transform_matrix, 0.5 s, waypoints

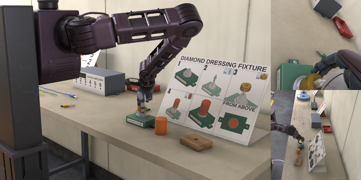R 413 -68 918, 0 -1 -100, 64 77 -1, 44, tips 12 11 104, 20 68 106, 5 68 106, -8 34 56, -18 33 50. Base. Camera -503 -943 1322, 69 68 -25, 71 -71 0
matrix: -0.766 0.643 0.000 0.413 0.643 0.766 -0.011 -0.068 -0.007 -0.008 -1.000 0.918; gripper: 0.044; thumb: 0.012 0.011 0.104; index: 0.020 0.068 0.106; middle: 0.005 0.068 0.106; ring: -0.008 0.034 0.056; little: -0.018 0.033 0.050
base: 0.000 0.000 0.000

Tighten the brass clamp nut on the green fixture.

matrix: -0.855 0.519 0.001 0.416 0.519 0.855 0.000 -0.068 -0.001 0.000 -1.000 0.919; index: 0.020 0.069 0.106; middle: 0.005 0.067 0.106; ring: -0.008 0.034 0.055
